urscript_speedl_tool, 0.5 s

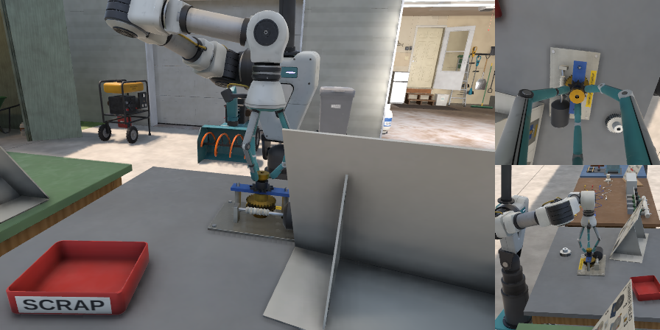R 39 229 648, 0 100 0, 59 0 80, 36, tips 0 -25 199, 22 11 199, -21 13 199. Base. Camera 340, 1 31 95, 100 -3 0

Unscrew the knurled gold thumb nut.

speedl(in_tool([0.000, 0.002, 0.000, -0.01, 0.00, 2.14]), a=5)
rq_move(202)
set_thumb([0.000, 0.000, 0.000])
set_index([0.000, 0.000, 0.000])
set_middle([0.000, 0.000, 0.000])
set_base([0.000, 0.000, 0.000])
